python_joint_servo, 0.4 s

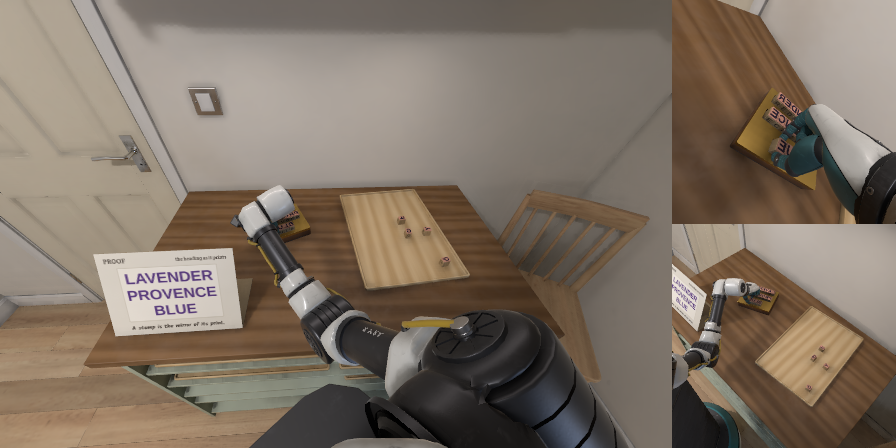R joints 35 1 78 -11 -73 9, 625 -277 899, 2 -10 -99, 98 -20 4, 10, tips 17 29 124, 16 63 125, 6 45 62, -10 43 56, -22 42 51. Torso joints 364. Base. Head -40 42. Camera 69 -56 1470, 55 -47 -69, -64 -77 2
arm.servo_j([0.615, 0.018, 1.358, -0.196, -1.281, 0.161])
arm.gripper.move(0.010)
arm.move_thumb(0.017, 0.029, 0.124)
arm.move_index(0.016, 0.063, 0.125)
arm.move_middle(0.006, 0.045, 0.062)
arm.move_ring(-0.010, 0.043, 0.056)
arm.move_little(-0.022, 0.042, 0.051)
torso.move(0.364)
base.move(0.000, 0.000, 0.000)
head.move(-0.698, 0.740)

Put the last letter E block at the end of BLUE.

arm.servo_j([0.616, 0.019, 1.356, -0.195, -1.279, 0.162])
arm.gripper.move(0.017)
arm.move_thumb(0.017, 0.025, 0.125)
arm.move_index(0.016, 0.068, 0.126)
head.move(-0.695, 0.739)
